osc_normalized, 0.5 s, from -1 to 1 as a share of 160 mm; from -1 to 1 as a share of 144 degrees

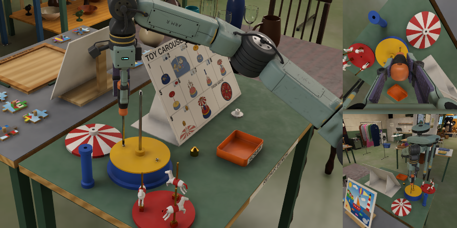R 781 298 230, 0 1 -100, 83 -56 0, 31. Base. Camera -20 1034 835, 55 -65 -52, -74 -67 4

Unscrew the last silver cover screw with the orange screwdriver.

[0.012, 0.001, 0.000, 0.000, 0.000, -0.424, 0.64, 0.000, 0.000, 0.000]
